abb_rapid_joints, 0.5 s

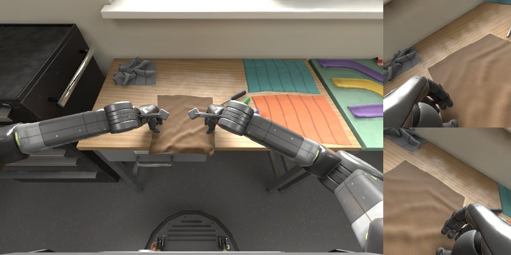R joints 46 31 -61 116 23 -84 70, 459 -62 810, 0 18 -98, 100 -2 -1, 23, tips 15 28 124, 21 65 125, 4 66 126, -13 66 122, -28 68 109. L joints 65 48 -83 117 32 -66 80, 465 127 805, 0 -17 -98, -100 2 0, 24, tips 15 -28 124, 21 -65 125, 4 -70 127, -12 -67 122, -28 -68 109. Torso joints 259. Base. Head 0 52. Camera 100 1 1337, 56 0 -83, 0 -100 0
T_ROB_R: MoveAbsJ [46.5,31.2,-60.7,115.6,22.8,-83.5,70.5], vmax, fine, tool0;
T_ROB_R: g_MoveTo 22.7;
T_ROB_R: Set_thumb [15.0,27.8,124.3];
T_ROB_R: Set_index [21.1,65.3,125.1];
T_ROB_R: Set_middle [4.1,65.8,125.6];
T_ROB_R: Set_ring [-12.9,65.8,121.8];
T_ROB_R: Set_little [-27.6,67.5,108.8];
T_ROB_L: MoveAbsJ [64.8,47.8,-82.9,117.3,32.2,-65.6,79.8], vmax, fine, tool0;
T_ROB_L: g_MoveTo 24.0;
T_ROB_L: Set_thumb [15.2,-28.5,123.9];
T_ROB_L: Set_index [21.1,-65.2,125.1];
T_ROB_L: Set_middle [3.9,-69.8,127.3];
T_ROB_L: Set_ring [-12.3,-66.5,122.2];
T_ROB_L: Set_little [-27.8,-67.8,109.0];
Set_torso [259.4];
Set_base [0.0,0.0,0.0];
Set_head [0.0,51.9];

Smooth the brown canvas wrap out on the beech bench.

T_ROB_R: MoveAbsJ [52.2,27.1,-58.3,102.2,27.6,-78.5,63.4], vmax, fine, tool0;
T_ROB_R: g_MoveTo 22.5;
T_ROB_R: Set_thumb [15.0,27.7,124.1];
T_ROB_R: Set_index [21.2,65.0,125.3];
T_ROB_R: Set_middle [4.2,65.7,125.5];
T_ROB_R: Set_ring [-12.9,65.3,121.6];
T_ROB_R: Set_little [-27.9,67.9,109.1];
T_ROB_L: MoveAbsJ [69.6,42.4,-82.1,104.6,39.3,-62.0,73.0], vmax, fine, tool0;
T_ROB_L: g_MoveTo 22.3;
T_ROB_L: Set_thumb [15.3,-28.3,123.9];
T_ROB_L: Set_index [21.0,-65.5,125.2];
T_ROB_L: Set_middle [3.9,-65.7,125.1];
T_ROB_L: Set_ring [-12.9,-66.1,121.5];
T_ROB_L: Set_little [-27.6,-67.1,109.0];
Set_base [-0.1,0.0,0.0];
Set_head [-0.1,51.9];
